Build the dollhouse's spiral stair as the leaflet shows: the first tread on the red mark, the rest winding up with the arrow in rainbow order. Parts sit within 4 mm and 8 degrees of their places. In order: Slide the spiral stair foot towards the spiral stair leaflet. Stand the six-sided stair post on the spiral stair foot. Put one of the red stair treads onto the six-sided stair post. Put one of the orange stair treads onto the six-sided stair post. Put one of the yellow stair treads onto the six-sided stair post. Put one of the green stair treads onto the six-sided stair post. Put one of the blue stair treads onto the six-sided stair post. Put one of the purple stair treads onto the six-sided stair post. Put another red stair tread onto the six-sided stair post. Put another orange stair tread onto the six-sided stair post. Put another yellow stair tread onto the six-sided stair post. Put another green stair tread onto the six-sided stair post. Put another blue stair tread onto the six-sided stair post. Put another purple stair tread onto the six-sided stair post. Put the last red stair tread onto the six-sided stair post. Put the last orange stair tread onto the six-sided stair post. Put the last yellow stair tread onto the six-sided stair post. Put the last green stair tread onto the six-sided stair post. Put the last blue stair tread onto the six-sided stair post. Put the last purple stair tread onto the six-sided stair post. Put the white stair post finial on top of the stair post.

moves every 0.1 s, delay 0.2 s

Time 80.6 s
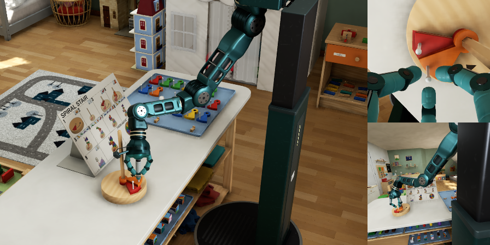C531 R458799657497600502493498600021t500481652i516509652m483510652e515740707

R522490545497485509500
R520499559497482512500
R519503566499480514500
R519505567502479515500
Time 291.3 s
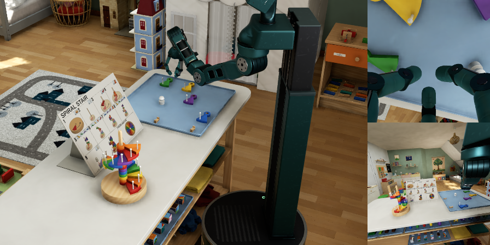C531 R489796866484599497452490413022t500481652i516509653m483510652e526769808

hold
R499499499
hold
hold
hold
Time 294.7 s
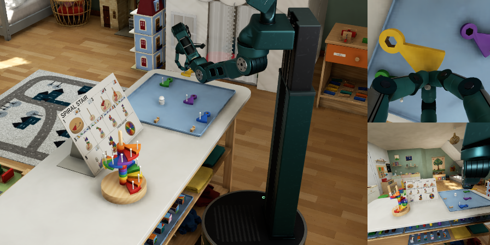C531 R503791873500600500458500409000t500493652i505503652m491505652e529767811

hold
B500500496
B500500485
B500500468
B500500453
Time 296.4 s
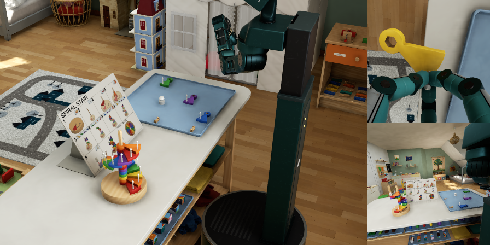C531 R560791898500600500425500434000t500493652i505503652m491505652e558767831

hold
R492496496499498500500
R481491491498496500500
R466485484496492500500
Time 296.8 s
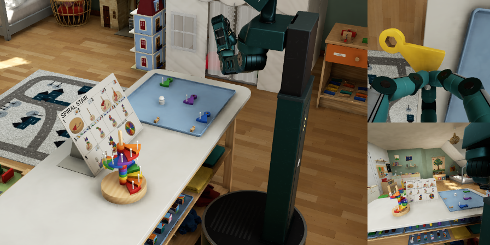C531 R559791898500600500425500434000t500493652i505503652m491505652e558767831

R454482477494489500500
R446482473495486499500
R442484470496484499500
R441485469497482499500
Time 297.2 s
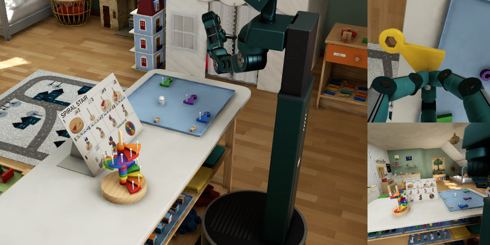C531 R543784890501600493435495424000t500493652i505503652m491505652e550765830

R441486470499481498500
R442486470501480498500
R442484468502479498500
R444483466503480498500i486493491m516490489
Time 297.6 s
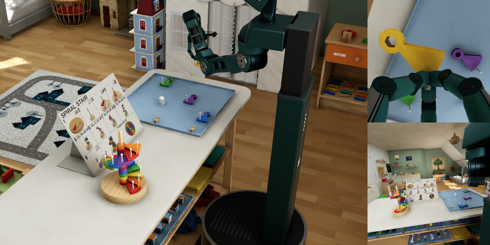C531 R520779878505600492454495411000t500493652i505503652m491505652e534764824

R446482464503481498500i486493491m516490489
R448481461503481499500i486493491m516490489
R449479459503481499500i486493491
R452478457503481498500i486493491
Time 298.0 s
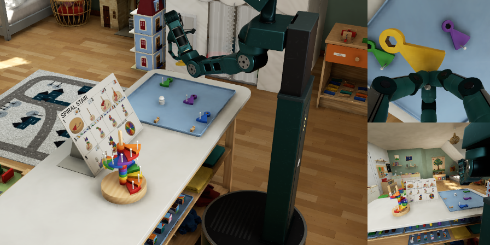C531 R493770861511599499487501401000t500493652i505503652m492505652e519761814

R455477456503482499500i486493491
R457477454502483499500i486494491
R459476451502482499500i486494491
R462477449502482499500t499511493i486494491m516490489
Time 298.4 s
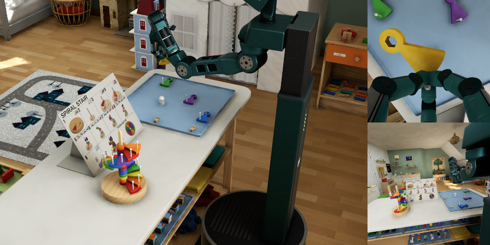C531 R472761842512599507515506401000t500493652i505503652m492505652e505756801

R465477448502483500500t499511493i486494491m516490489
R468477446501483500500i486494491m516490489
R470478444501482500500t499511494i486494491m516490489
R473480442501482500500t499511494i486494491m516490489
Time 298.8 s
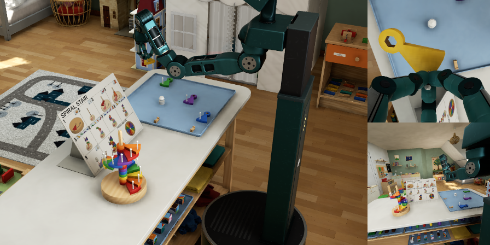C531 R455750820511598514541508409000t500493651i505503652m492505652e495749785

R476481440500482499500t499511494i486494491m516490489
R479483438499481499500t499511494i486494491m516490489
R482485437499481500500t499511494i486494491m516490489
R486488436498481500500t499511494i486494492
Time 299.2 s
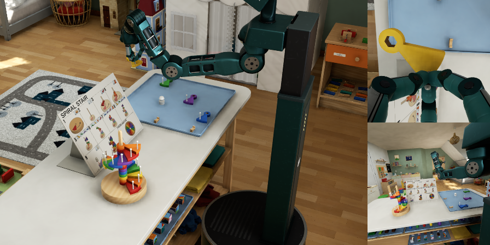C531 R444742794508598517564508424000t500493651i505503652m492505652e489741769

R489490435498481499500t499511494i486494492
R492493434498480498500t499511494i486494492
R495495434497480499500t499511494i485494491m516490489
R499497433496480499500t499511494i485494491
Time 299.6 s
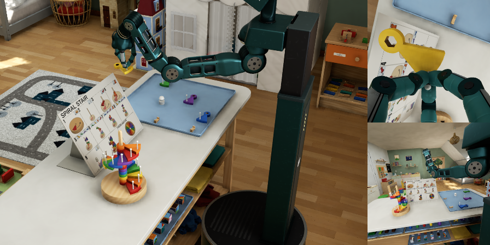C531 R438737765504598517584506446000t500493651i505503652m492505652e488735752

R503498434496480498500t499511494i485494491m516490489
R508500434496480497500t499511494i486494491m516490489
R511502434496480497500t499511494i486494491m516490489
R513504435496480498500t499511494i486494491m516490489
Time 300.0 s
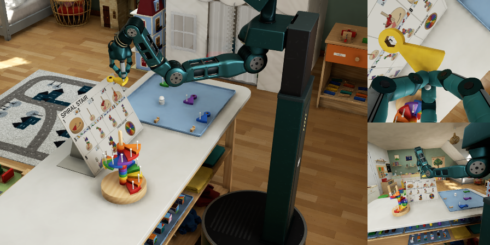C531 R438736736503599514596501474000t500493651i505503652m492505652e491732736

R514504436496480498500t499511494i486494491m516490489
R514504435495480500500t499511494i486494491m516490489
R514503436495480502500t499511494i486494491m516490489
R514504440494481502500t499511494i486494491m516490489
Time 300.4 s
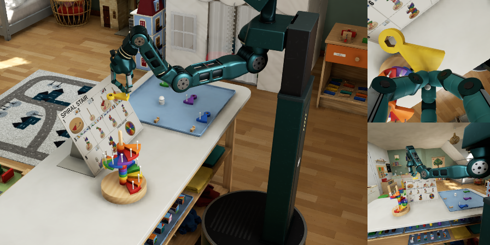C531 R443737710503599510600497500000t500493651i505503652m492505652e496731722

R513504448494484502500t499511494i486494491m516490489
R509505464496489502500t499511494i486494491m516490489
R506504480497494502500t499511494i486494491m516490489
R502502492498497501500t499511494i486494491m516489489
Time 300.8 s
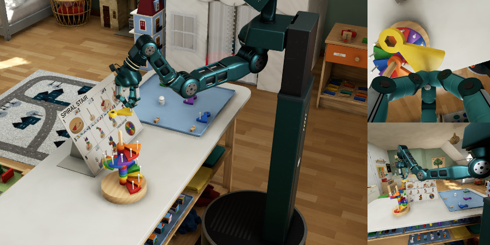C531 R450739681498600502595501530000t500493652i505503652m492505652e502732711

R501501498t499511494i486494491m516489489
Rt499511494i486494491m516489489
Rt499511494i486494491m515489489
R500499499t499511494i486494491m515489489
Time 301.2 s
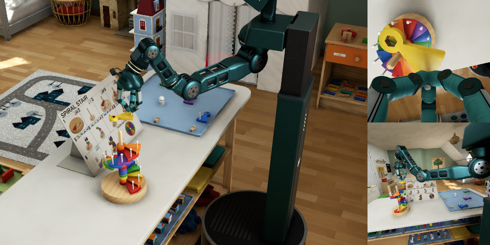C531 R451740678497600500594503534000t500493652i505503652m492505652e504734709

R504499492500499499500t499511494i486494491m516489489
R509499484500499498500t499511494i486494491m515489489
R512500479500499499500t499511494i486494491m515489489
R513500477501499499500t499511493i486494491m515489489
R511500481t499511493i486494491m515489489
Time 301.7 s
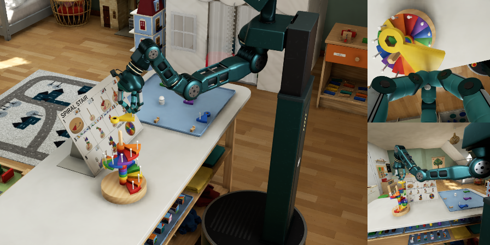C531 R453740674498600500594502535000t500493652i505503652m492505652e505732707

R508501487t499511494i486494491m515489489
R503503494t499511494i486494491m515489489
R501506499t499511494i486494491m515489489
R500507501t499511494i486494491m515489489
